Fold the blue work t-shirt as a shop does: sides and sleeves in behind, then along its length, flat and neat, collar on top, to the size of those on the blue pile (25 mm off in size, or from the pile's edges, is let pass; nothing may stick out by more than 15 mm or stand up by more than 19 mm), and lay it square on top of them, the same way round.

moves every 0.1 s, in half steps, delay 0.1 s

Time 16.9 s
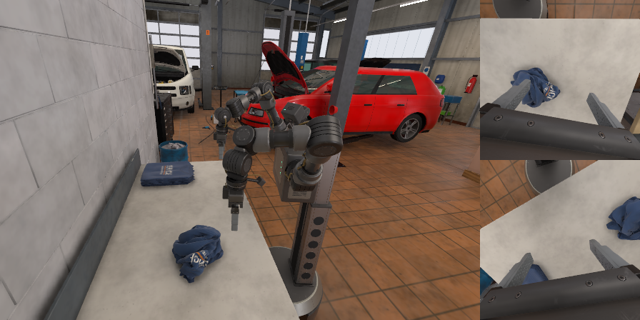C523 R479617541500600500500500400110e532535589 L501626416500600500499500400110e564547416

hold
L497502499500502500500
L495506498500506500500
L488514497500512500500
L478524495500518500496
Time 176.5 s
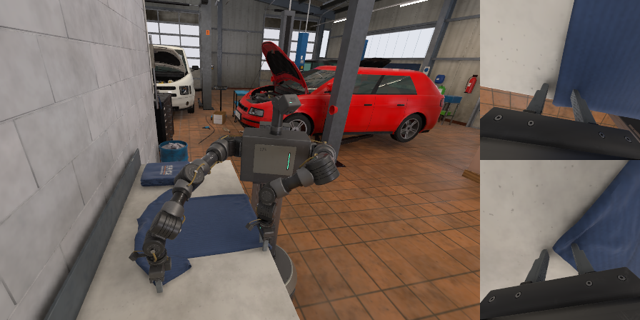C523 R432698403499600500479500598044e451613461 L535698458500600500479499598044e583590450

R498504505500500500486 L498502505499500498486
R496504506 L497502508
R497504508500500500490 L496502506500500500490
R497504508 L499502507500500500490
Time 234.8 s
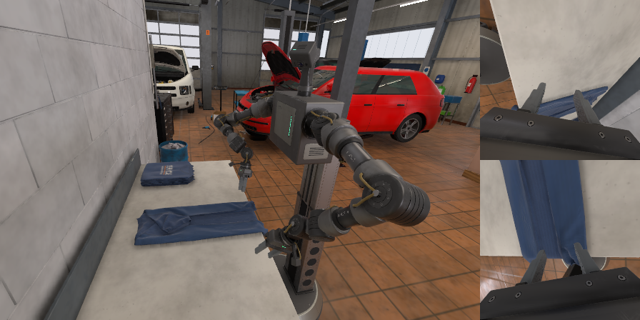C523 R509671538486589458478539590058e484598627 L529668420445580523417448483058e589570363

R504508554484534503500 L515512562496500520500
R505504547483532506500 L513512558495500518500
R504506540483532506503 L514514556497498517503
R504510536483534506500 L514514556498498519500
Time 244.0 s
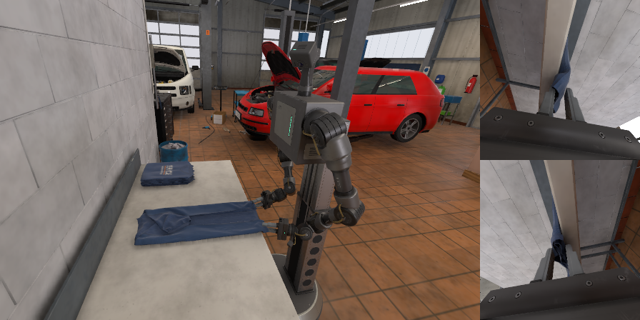C523 R526696539415500447500600500024e583640607 L537696490401500513500400500016e622639452

R500504500500500500494
R500504500500500500493 L500504500500500500493
R500504500500500500494 L500506500500500500494
R500506500 L500506500
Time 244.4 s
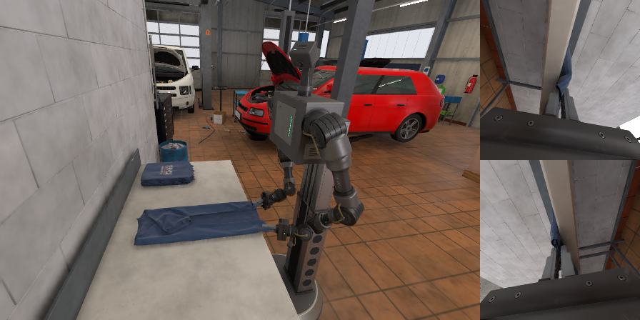C523 R526697539416500447500600500005e584640605 L537697490401500513500400500005e621639454

R500504500
hold
R500500500500500500490 L499500498500500500490
hold
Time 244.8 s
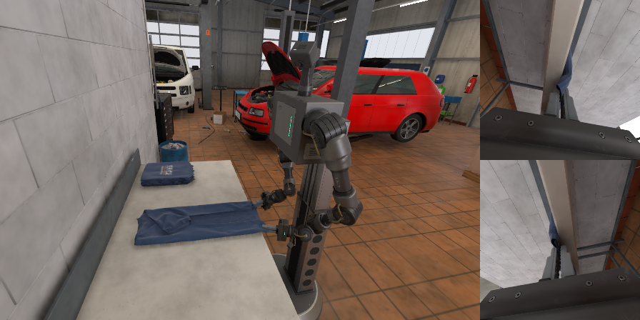C523 R526698539415500447500600500005e584640605 L537698490401500513500400500004e621639454

hold
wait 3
R500496500501500497500 L500498500
R500492500 L498492501501500497500
R497484499502500495500 L498484501502500495500
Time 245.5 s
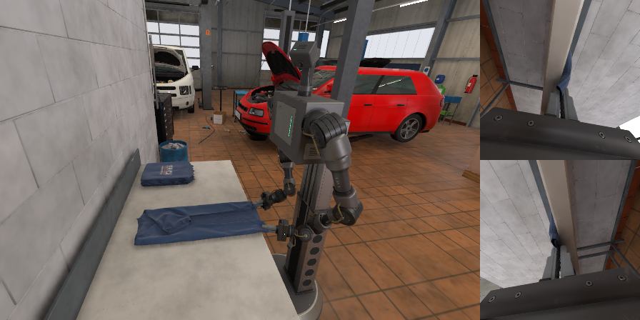C523 R526698539415500447501600500005e584640605 L537698490401500513500400500004e621639454

R496476497503500492500 L497476499502500490500
R493466499503500488500 L495468498503500488500
R490460498503500483500 L490460498504500485500
R480456496504500480500 L481454498505500482500
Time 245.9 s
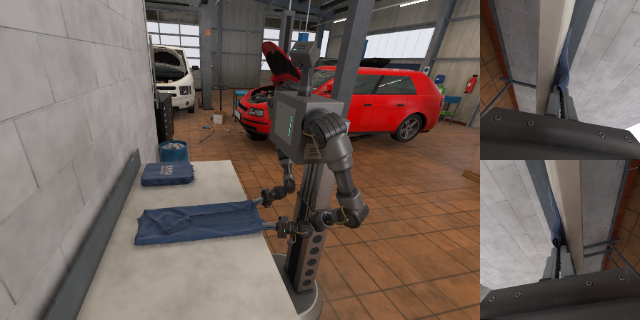C523 R526693539415506447506600502005e582638614 L536693490401506513494400499004e624637447

R472452494504500480500 L473452495504502480500
R465450493504500480500 L465450493506502479500
R463450492505500478500e460488542 L463450492506500479500
R455450491505500478500 L458450492505500478500
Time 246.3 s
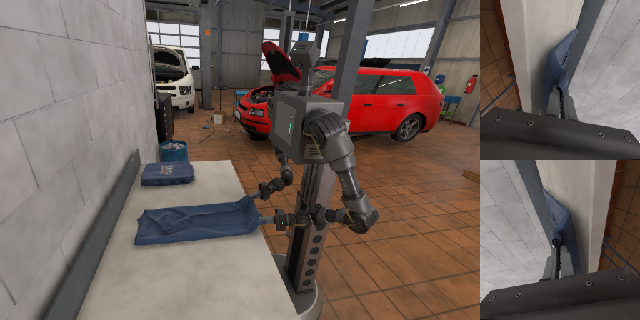C523 R520682538418522448522597505005e574634627 L530682489403521514478403495004e625634433

R451448491505500478500 L453450490505500478500
R446450489505500478500 L445450487505500478500
R443452488505500478500 L442452486505500478500e463512480
R440458487503500479500 L442456486505500478500e457516485
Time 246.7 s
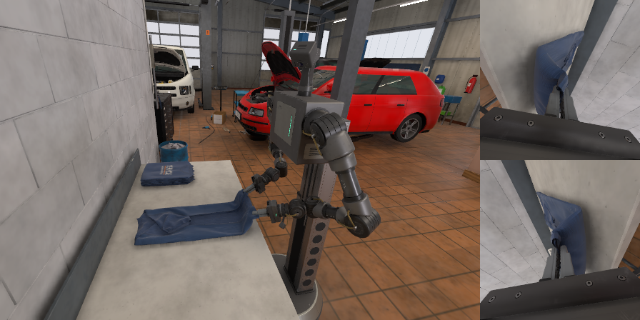C523 R511673536422535449536593508005e568634631 L522674487407534515465407493004e623634429

R440462487503500479500 L440462487505500478500e452518492
R436466487506500479500 L436466487506500479500e444520499
R434468488506500479500 L434468488506500479500e432520498
R430472485505500478500 L432472484506500479500
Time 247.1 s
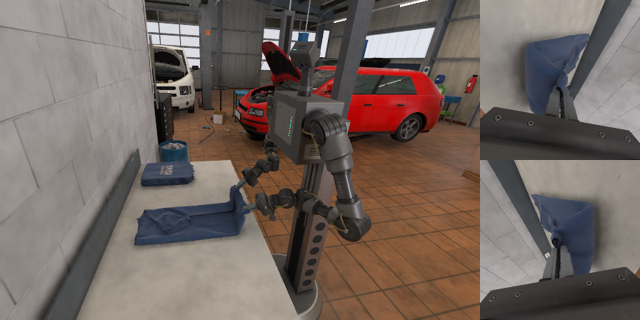C523 R497665533428549450551586511005e555636629 L508665484414548516450414489004e610639427

R428474484503500479500 L428472484505500478500
R432480484504500480500 L432478484504500480500
R440484487503500483500 L438484488503500483500
R455490491503500488500 L455490491503500488500
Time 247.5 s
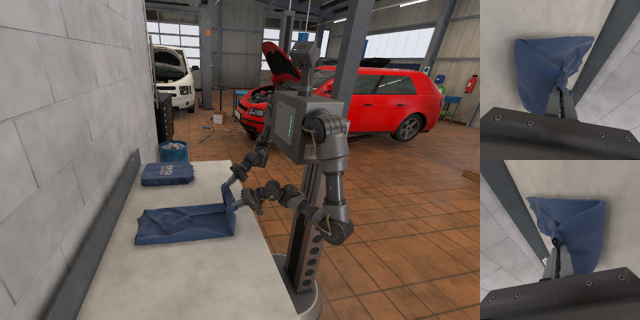C523 R483660530436560451562577513005e536635627 L494659481421559518439422487004e592641424

R473494495503498492500 L472494494
R490496498 L490496498501500497500
hold
hold
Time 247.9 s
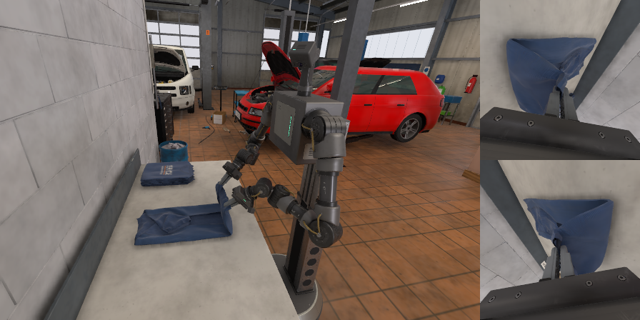C523 R478659529439563452566574515005e528631629 L488658480424562519435425486004e586640420

L502500499
hold
hold
hold
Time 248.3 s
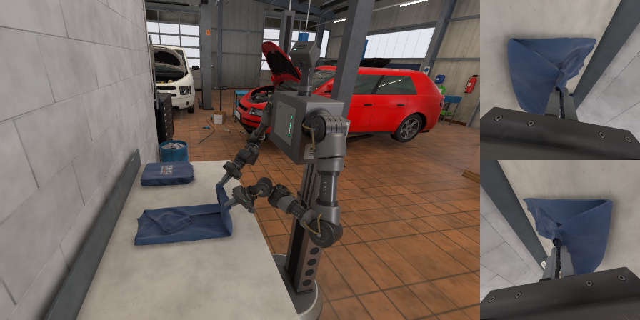C523 R478659529439563452565574515005e528631629 L489658480424562519435425486004e586640420

R500500500
hold
B506500500
B518500500
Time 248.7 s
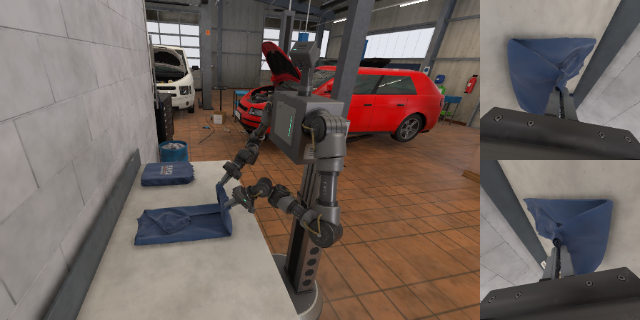C523 R478659529439563452565574515005e527631628 L489658480424562518435425486004e585640420

B532500499
L490504498501500497500 B544500497
B553500496
B561499496
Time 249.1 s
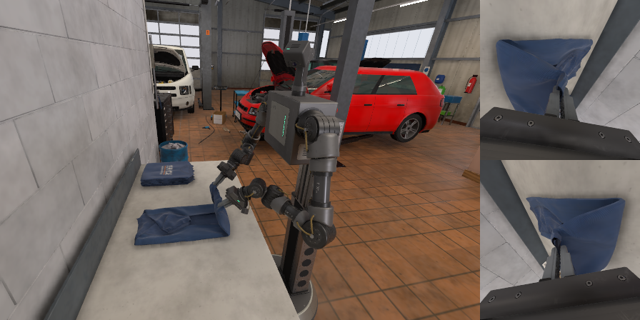C523 R467658526439563451565574515005e516631626 L478658477424562518436425485004e575640417

B563499497
B563499499
B560500501
B555500501
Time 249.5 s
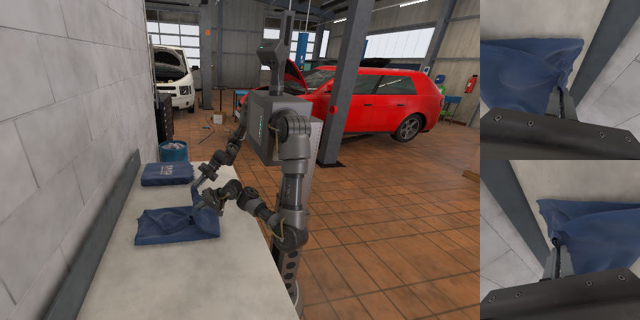C523 R438659520439563452566574514005e485631619 L448658471424563519435426486004e542640410

B545500500
B533500499
B519500500
hold
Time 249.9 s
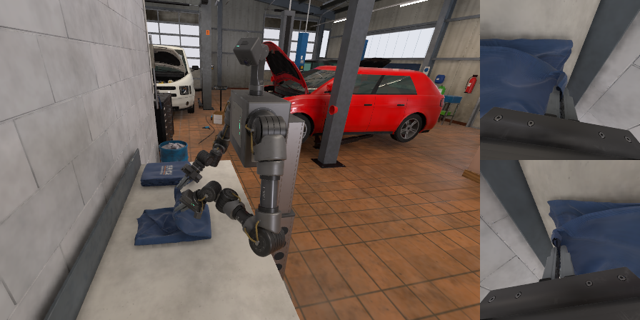C523 R420659516439563452566574515005e470631616 L430659467425563519435426486004e527640407

hold
hold
R500500500500502500500
hold
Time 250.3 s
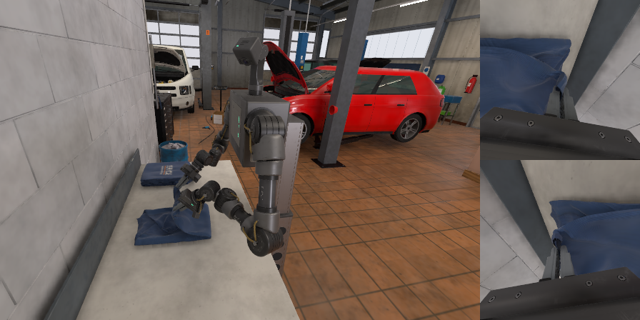C523 R421658517439563452565574514005e471631616 L432658468424562519435425486004e528640407

hold
hold
hold
hold
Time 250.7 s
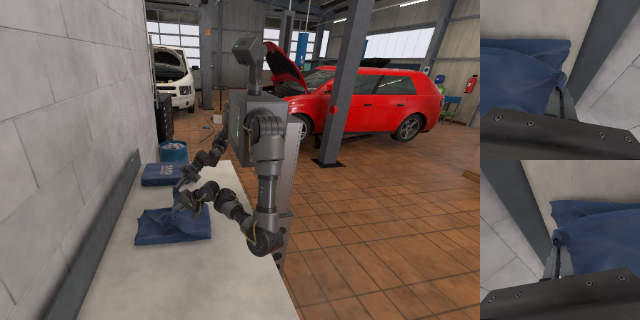C523 R420659516439563452566574514005e471632615 L431658467424563519435425486004e528640407

hold
hold
hold
hold
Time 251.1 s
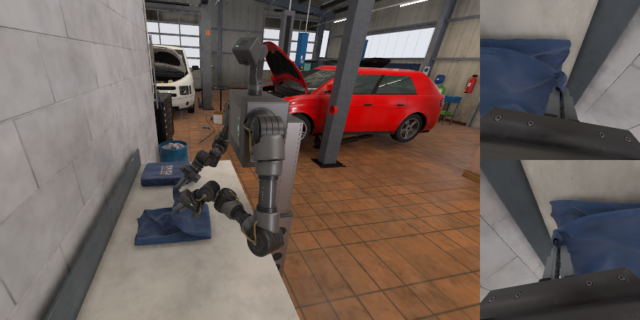C523 R420659516439563452566574514005e471632615 L431658467424563519435425486004e528640407

hold
hold
hold
hold
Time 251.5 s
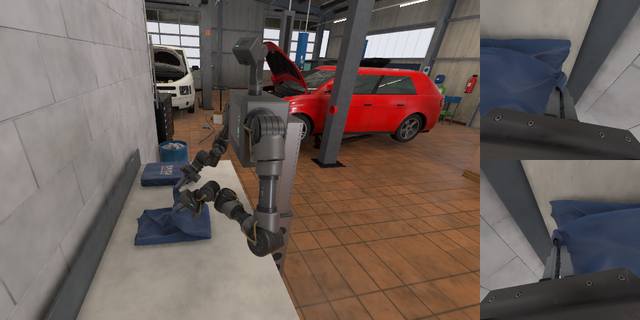C523 R420659516439563452566574514005e471632615 L431658467424563519435425486004e528640407

hold
hold
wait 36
R495500498501500497500 L493500499501500497500
R487498495500500496500 L486500498502500495500
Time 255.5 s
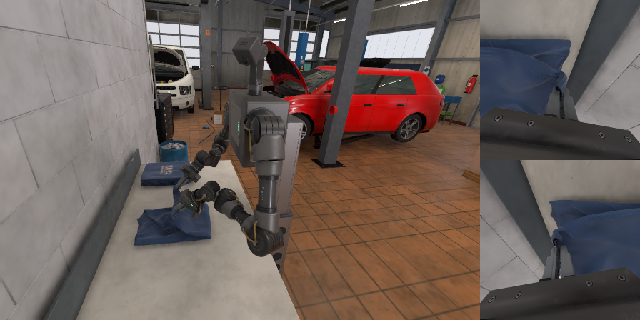C523 R420659516439563452566574514005e471632615 L431658467424563519435425486004e528640407

R473498491502498490500 L471500496502500490500
R465500488502498486500 L462500494505502487500
R460500491503498483500e375422508 L458502492504502485500e388442421
R463504493503500483500e382422495 L463504489503500483500e382438437
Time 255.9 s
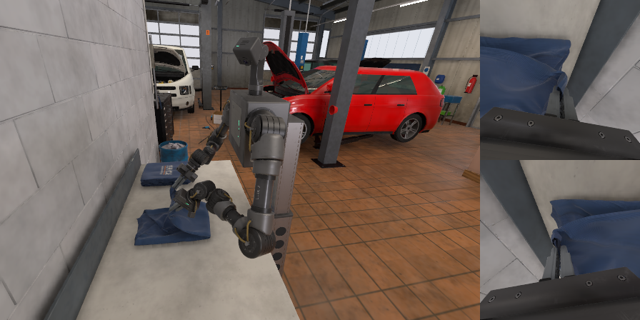C523 R415658514443567453570570515005e452621617 L425658466428567520430430484004e511633396

R465504497505500482500e393428481 L468506489503500483500e386444462
R463504498505500482500 L465504488504500480500e384444481
R458506496506500479500 L461506488505502478500e391450500
R456510492507500474500 L456510488505500473500e402458513
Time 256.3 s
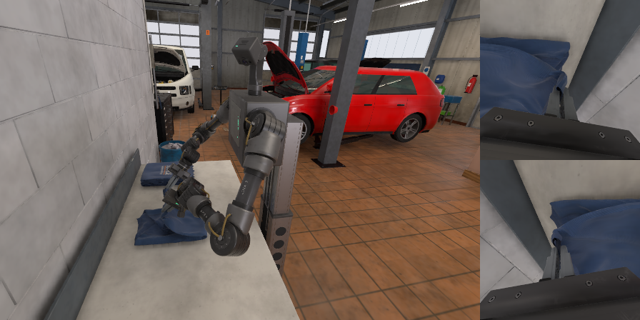C523 R407659513451574454577561516005e435610612 L417658464436574522423438483004e490622391

R456516492508500471500 L456518488506500471500
R461524493506500472500 L459526489506500471500
R463534493506500472500 L464534491504500471500
R468542493506500472500 L468540493505500473500
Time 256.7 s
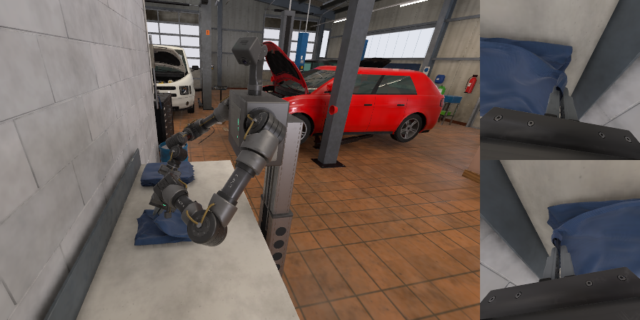C523 R399662512464583457586547518005e427605605 L409662462450583525414453481004e479617393

R471544494506500472500 L469544495505500473500
R473544495506500475500 L472546494506500475500
R475542494504500476500 L476542496506500477500
R479540494505500478500 L479540494505500478500
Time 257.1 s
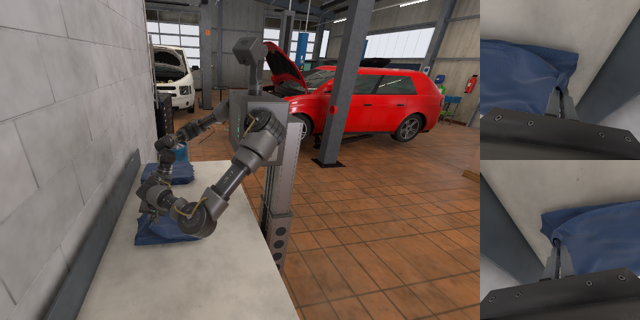C523 R392672510482590461594527520005e422604595 L403672461468590528406473480004e469614400

R483536497505500482500 L482536495504500480500
R485536496505500482500 L485536496503500483500
R486538498503500483500 L487536495503500483500
R488536497504500485500 L488536499504500485500
